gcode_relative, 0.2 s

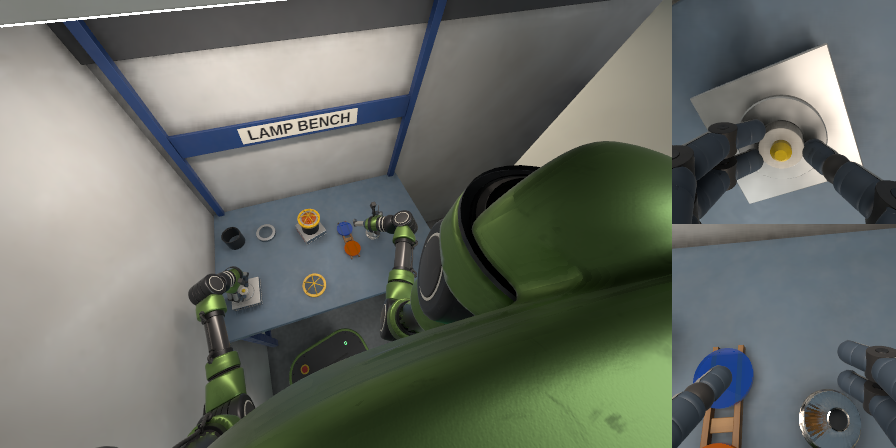R 506 -418 116, 69 -14 -71, -20 -98 0, 75, tips 0 -46 145, 12 46 146, -12 46 146. L 485 163 62, -2 2 -100, 75 -66 -3, 26, tips 0 22 145, 12 -21 146, -12 -21 146. Base. Camera 93 -34 953, 46 -26 -85, -49 -87 0

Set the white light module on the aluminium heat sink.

T1 G91 G1 X-16.5 Y-16.5 Z-15.3 A-0.1 B0.5 C-3.5 S74.6
T2 G91 G1 X0.0 Y-0.6 Z13.2 A-0.1 B-0.2 C-0.3 S33.0
T2 M100 (thumb) 0.0 3.9 0.3
T2 M100 (index) 0.0 -4.5 0.2
T2 M100 (middle) 0.0 -4.5 0.2
